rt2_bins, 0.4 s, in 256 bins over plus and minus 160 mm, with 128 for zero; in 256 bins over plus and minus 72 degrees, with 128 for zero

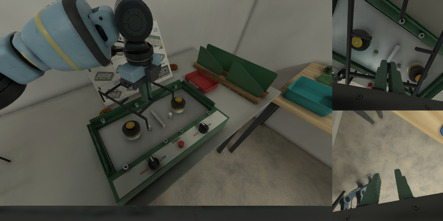R 463 -646 1049, 0 0 -100, -22 -98 0, 28. L 488 63 1042, -1 -1 -100, 82 -57 0, 5. Base. Head 0 49. Camera 187 0 1320, 65 0 -76, 0 -100 0

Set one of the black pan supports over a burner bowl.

0 128 128 128 128 128 128 189 144 42 119 128 128 100 254 128 128 128 128 128
